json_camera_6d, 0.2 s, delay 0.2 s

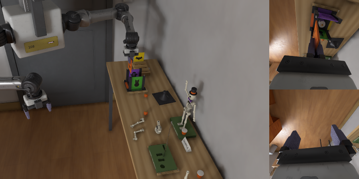R -472 106 1267, -7 78 62, 82 -31 49, 94. L -30 -198 1766, -7 79 62, 97 -9 22, 3. Base. Camera 1166, 7 -78 -62
{"right": {"position": [-0.472, 0.106, 1.267], "rotation": [-0.572, -0.538, 0.619, 0.817, -0.309, 0.486], "gripper": 0.094}, "left": {"position": [-0.030, -0.198, 1.766], "rotation": [-0.229, -0.613, 0.756, 0.971, -0.090, 0.222], "gripper": 0.003}, "base": [0.000, 0.000, 0.000]}

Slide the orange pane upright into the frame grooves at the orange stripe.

{"right": {"position": [-0.472, 0.106, 1.267], "rotation": [-0.572, -0.538, 0.619, 0.817, -0.310, 0.486], "gripper": 0.094}, "left": {"position": [-0.030, -0.192, 1.771], "rotation": [-0.230, -0.613, 0.756, 0.971, -0.091, 0.221], "gripper": 0.000}, "base": [0.000, 0.000, 0.000]}
